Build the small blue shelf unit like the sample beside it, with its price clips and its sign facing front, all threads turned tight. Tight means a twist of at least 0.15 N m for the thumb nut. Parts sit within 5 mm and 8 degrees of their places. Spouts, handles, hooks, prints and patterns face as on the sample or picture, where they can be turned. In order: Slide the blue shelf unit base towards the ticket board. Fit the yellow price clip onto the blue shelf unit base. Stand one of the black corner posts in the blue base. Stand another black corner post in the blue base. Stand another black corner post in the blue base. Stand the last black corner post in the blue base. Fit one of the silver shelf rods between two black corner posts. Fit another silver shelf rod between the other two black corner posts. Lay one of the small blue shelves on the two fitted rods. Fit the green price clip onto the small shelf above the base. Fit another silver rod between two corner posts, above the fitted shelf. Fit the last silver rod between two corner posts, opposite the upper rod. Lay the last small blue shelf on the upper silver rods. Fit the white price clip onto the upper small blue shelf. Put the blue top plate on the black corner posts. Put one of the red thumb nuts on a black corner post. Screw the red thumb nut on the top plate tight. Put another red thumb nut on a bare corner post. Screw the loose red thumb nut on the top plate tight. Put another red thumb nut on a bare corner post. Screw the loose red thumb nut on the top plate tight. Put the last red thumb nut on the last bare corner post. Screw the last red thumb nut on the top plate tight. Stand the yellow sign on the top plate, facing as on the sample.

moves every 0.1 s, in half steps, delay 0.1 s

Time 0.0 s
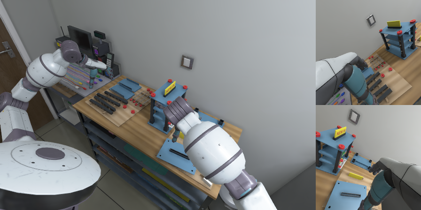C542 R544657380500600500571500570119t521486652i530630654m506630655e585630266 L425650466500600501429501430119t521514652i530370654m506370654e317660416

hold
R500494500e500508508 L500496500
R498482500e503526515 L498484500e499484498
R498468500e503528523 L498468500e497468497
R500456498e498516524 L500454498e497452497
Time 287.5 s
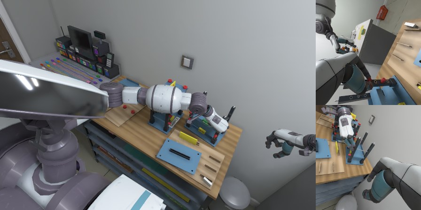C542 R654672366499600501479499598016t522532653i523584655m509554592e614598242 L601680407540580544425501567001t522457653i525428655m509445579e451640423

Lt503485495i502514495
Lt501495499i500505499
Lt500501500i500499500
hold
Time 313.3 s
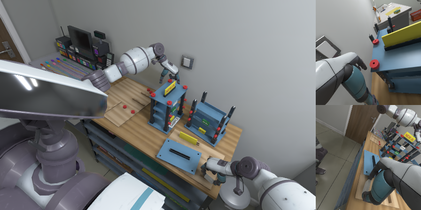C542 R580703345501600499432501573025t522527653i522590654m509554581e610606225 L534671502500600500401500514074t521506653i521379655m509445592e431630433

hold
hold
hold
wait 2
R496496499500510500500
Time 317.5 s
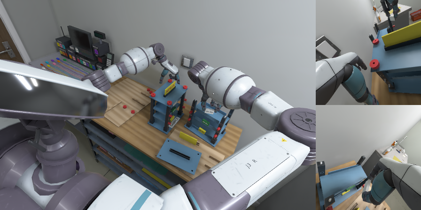C542 R585657420496600499598503481026t522527653i522590654m509555579e602584319 L534671502500600500401500514074t521506653i521379655m509445592e431630433

R509504521500540498500e464468549
R509506521500538498500e466482547
R509510521498538500500e464486549
R511512523498538500500e466498547
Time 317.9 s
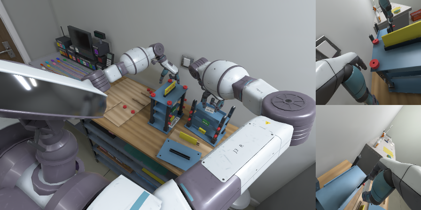C542 R587658425497600499588502453026t522527653i522590654m509555579e594578330 L534671502500600500401500514074t521506653i521379655m509445592e431630433

R511518523500536500500e473516543
R508536516500530500500e481530537
R505542512500522498500e485528529
R502530507
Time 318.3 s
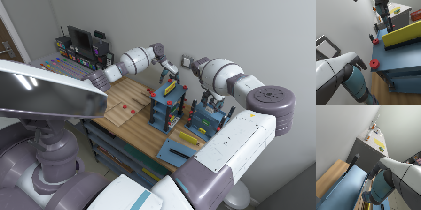C542 R589664429497600499574502433026t522527653i522590654m509555579e588580339 L534671503500600500401500514074t521506653i521379655m509445592e431630433

hold
R500498498500500500500
hold
hold
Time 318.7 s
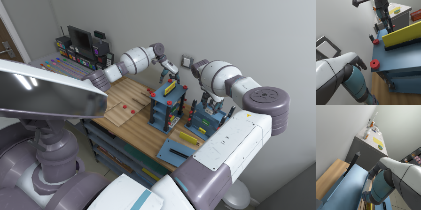C542 R589666430497600499572502431026t522527653i522590654m509555579e587582341 L534671502500600500401500514074t521506653i521379655m509445592e431629433

hold
hold
hold
R500508502502500500500
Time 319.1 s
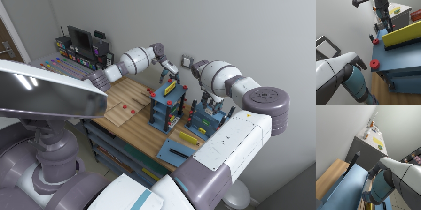C542 R589667430497600499572502431026t522527653i522590654m509555579e587582341 L534671503500600500401500514074t521506653i521379655m509445592e431629433

R500520502
R500526500502500500500
R500522500
R500512500
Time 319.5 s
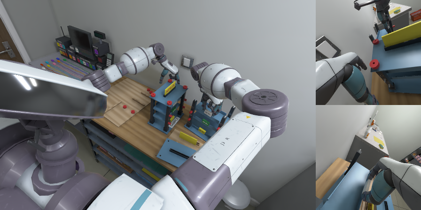C542 R589670430497600501572503431025t522527653i522590654m509555579e588584341 L534671502500600500401500514074t521506653i521379655m509445592e431629433

R500508500
hold
hold
Rt500508499i501491499m500501499
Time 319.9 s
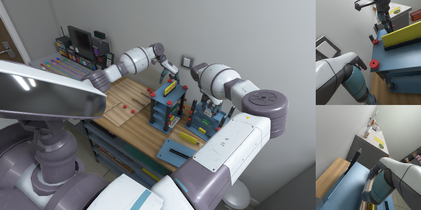C542 R589671430497600501572503431025t522527653i522590654m509555579e588585341 L534671502500600500401500514074t521506653i521379655m509445592e431629433

Rt500503500i500497500m500500499
Rt500499500i500501500m500499500
Rm500499501
Rt500499500i500501500
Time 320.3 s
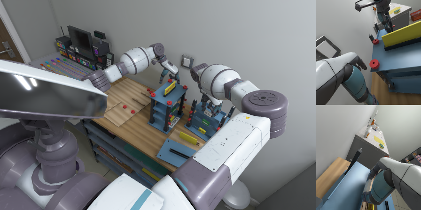C542 R589672430497600501572503431027t521525653i522591655m509555579e588585341 L534671502500600500401500514074t521506653i521379655m509445592e431630433

hold
Rt501498500i500502500
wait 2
Rt500499500m500500505
R500498500m500500507
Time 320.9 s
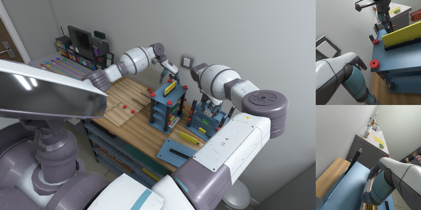C542 R589671430497600501572503431031t522523653i522594655m509555580e588585341 L534671502500600500401500514074t521506653i521379655m509445592e431629433

R501484496m500500507
R502472492m500500507
R502478492m500500506
R501494496m500500505
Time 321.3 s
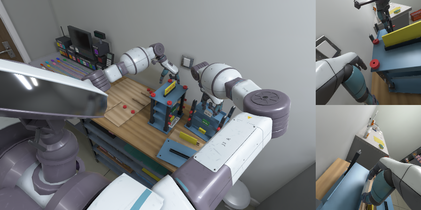C542 R589668429497600501572503431031t522523653i522594655m509554588e588584340 L534671503500600500401500514074t521506653i521379655m509445592e431629433

R500502500
Rt500499500
hold
hold
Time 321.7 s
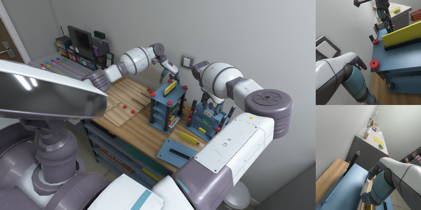C542 R589667429497600501572503431031t522523653i522594655m509554592e589583339 L534671502500600500401500514074t521506653i521379655m509445592e431629433

Rt499504500i500497500
Rt500507500i501493500
Rt500505500i501490500
Rt500504500i500495500
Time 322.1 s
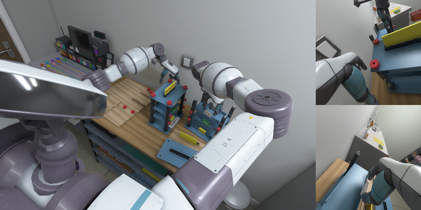C542 R589667429497600501572503431027t521525653i522591655m509554592e589583339 L534671502500600500401500514074t521506653i521379655m509445592e431629433

Rt500503500i500496500
Rt500504500
Rt500504500
Rt500507499i501493499m500500499
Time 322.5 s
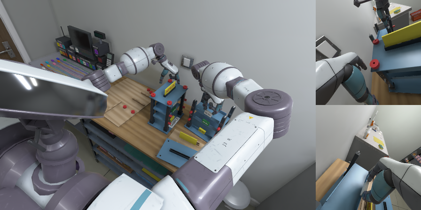C542 R589667429497600501572503431020t522529653i523585655m509554592e589583339 L534671503500600500401500514074t521506653i521379655m509445592e431629433

Rt501515496i502484496m500500496
Rt501520495i503480495
R500506500t501513497i502487497m500500496
R500516500t501509498i502491498m500500496
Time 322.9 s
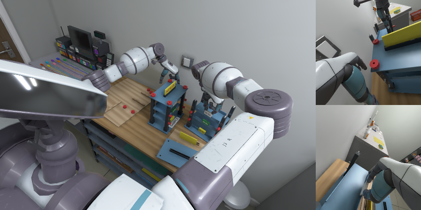C542 R589667429497600501572503431013t522534653i523580654m509554589e589583339 L534671502500600500401500514074t521506653i521379655m509445592e431629433

R500526500t501506499i501494499m500500496
R502532500t501504499i500497499m500500496
R501528502t501502500i500498500m500500496e496506507
R501530502t501501500i500501500e496506507
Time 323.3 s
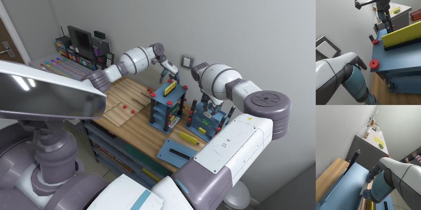C542 R589670429497600501572503431013t521533653i524579654m509554585e589585339 L534671502500600500401500514074t521506653i521379655m509445592e431629432

R501530502t501501500m500501500e501514502
Ri499503501m500500502e504516501
Rt500501500m500500504
Rt500500499m500499504
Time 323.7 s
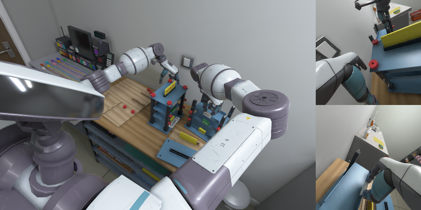C542 R589670428498600501572502431014t521532653i524578653m509555583e588585340 L534671502500600500401500514074t521506653i521379655m509445592e431630432

R501530502t500499500i499504501m500500504
R501518502m500500503
R501500502t500501500i499503501m500500503
R503482503t501505500i500499501m499500500
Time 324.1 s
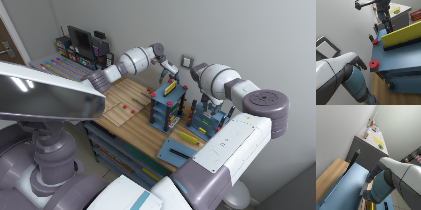C542 R589670428498600500572502431014t521532653i524578653m509554588e588585340 L534671502500600500401500514074t521506653i521379655m509445592e431630433

R502470500t501507499i501496500m500500496
R500468498t500499501i499504501m500500503
R497484497m500500503
Rt499496501m500502504
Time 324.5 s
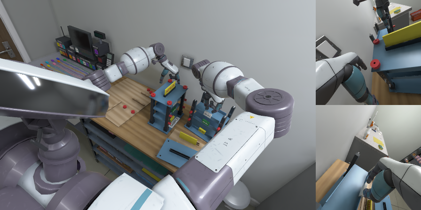C542 R590665429497600501572503431009t522536652i524577654m509554587e589582339 L534671503500600500401500514074t521506653i521379655m509445592e431629433

Ri500502500m500500503
Rm500500502
hold
R500500500
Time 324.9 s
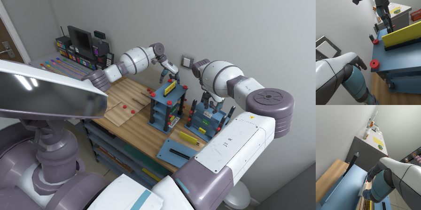C542 R589665429497600501572503431016t521533653i523584655m509554592e589582339 L534671503500600500401500514074t521506653i521379655m509445592e431629433

hold
R498490500e499490498 L500500500
R500474500e492466500
R500462500e488454499
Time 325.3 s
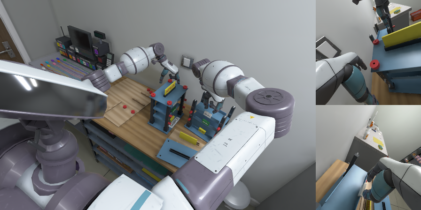C542 R589664429497600501572503431016t521533653i523584655m509554593e589582339 L534671502500600500401500514074t521506653i521379655m509445592e431629433

R500460498
R500470498
hold
hold
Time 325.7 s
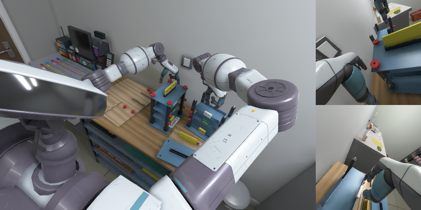C542 R589656429497600501572503431016t521533653i523584655m509554593e587574338 L534671503500600500401500514074t521506653i521379655m509445592e431629433

hold
hold
Rt500498500i500503500m500500501
Rt500489502i500511502m499499512
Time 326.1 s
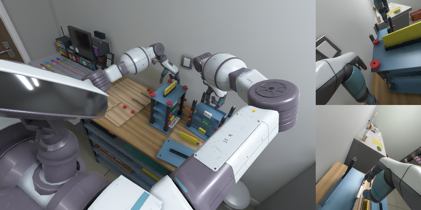C542 R589656429497600501572503431016t521533653i523584655m509554593e587574338 L534671503500600500401500514074t521506653i521379655m509445592e431629433

Rt500476502i504528502m498515539
Rt500463500i505536500m497545557
Rt500464497i507528499m500566548 L500502500
Ri507516498m502561523
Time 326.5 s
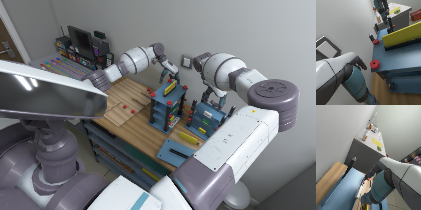C542 R589656429497600501572503431057t521511656i526609657m507566631e587574338 L534671503500600500401500514074t521506653i521379655m509445592e431629433

Ri506510497
Rm502517499
hold
Rt500499500
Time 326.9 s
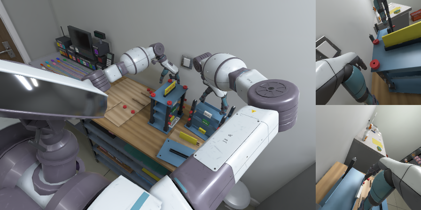C542 R589656429497600501572503431119t521487652i533625655m509627654e587574338 L534671503500600500401500514074t521506653i521379655m509445592e431629433

hold
hold
R487502487500488500500t500508501i500500499m500496500
R476502470500476500500t500511501i500496499m500492500
